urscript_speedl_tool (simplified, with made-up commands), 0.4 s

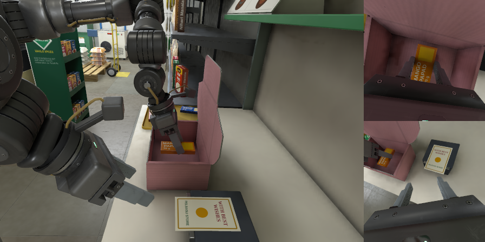R -62 259 275, 57 73 37, 55 0 -84, 63. L 14 340 534, 40 91 3, 6 0 -100, 49. Base. Camera 405, 3 44 90, 100 -6 0

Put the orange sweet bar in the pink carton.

right: speedl(in_tool([0.000, 0.000, 0.000, 0.00, 0.00, 0.00]), a=5)
right: rq_move(108)
left: speedl(in_tool([-0.024, 0.000, 0.083, 0.00, -0.01, 0.00]), a=5)
left: rq_move(103)
set_base([0.000, 0.000, 0.000])
